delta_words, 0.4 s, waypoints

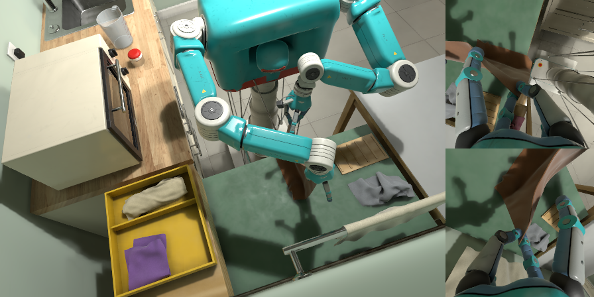R 196 831 315, 17 98 10, 95 -19 25, 0, tips 0 -4 123, 76 0 122, 0 3 127, -76 0 122. L 136 828 528, -20 94 -27, -96 -14 24, 0, tips 0 1 124, 76 0 122, 0 -6 128, -81 0 120. Base. Camera 1773, -12 88 46, 99 14 0

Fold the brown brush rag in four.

R right 10 down 5 away 3 tipright 1 open 1t500519486i500500500m500466475r499500500 L right 10 down 5 away 3 tipaway 0t500480486i500500500m500535476r497500497 B500500500
